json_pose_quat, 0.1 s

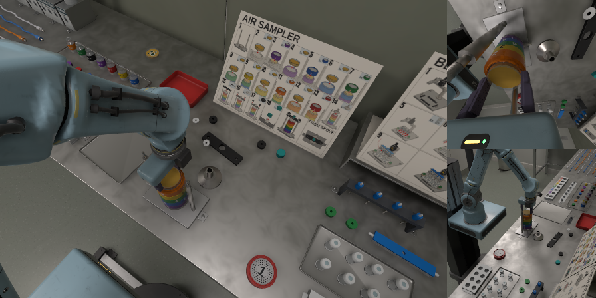R 449 96 154, 0 0 -100, 100 1 0, 54. Base. Camera 285 -125 664, 45 26 -86, 55 -83 4
{"arm": {"position": [0.449, 0.096, 0.154], "rotation": [0.002, 0.705, 0.710, 0.000], "gripper": 0.054}, "base": [0.000, 0.000, 0.000]}

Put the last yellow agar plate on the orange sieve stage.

{"arm": {"position": [0.449, 0.096, 0.152], "gripper": 0.051}}
